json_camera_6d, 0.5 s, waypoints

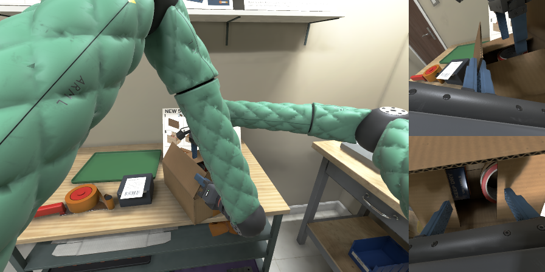R -9 99 752, 0 90 44, -62 -34 70, 91. L -16 138 618, -59 -30 75, 69 31 66, 3. Base. Camera 573, 0 -90 -44
{"right": {"position": [-0.009, 0.099, 0.752], "rotation": [-0.782, 0.277, -0.558, -0.623, -0.343, 0.703], "gripper": 0.091}, "left": {"position": [-0.016, 0.138, 0.618], "rotation": [0.429, -0.903, -0.026, 0.686, 0.308, 0.659], "gripper": 0.003}, "base": [0.000, 0.000, 0.000]}

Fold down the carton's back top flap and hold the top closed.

{"right": {"position": [0.012, 0.036, 0.713], "rotation": [-0.276, 0.423, -0.863, -0.961, -0.117, 0.250], "gripper": 0.070}, "left": {"position": [-0.001, 0.156, 0.640], "rotation": [0.691, -0.664, 0.285, 0.389, 0.675, 0.628], "gripper": 0.000}, "base": [0.000, 0.000, 0.000]}
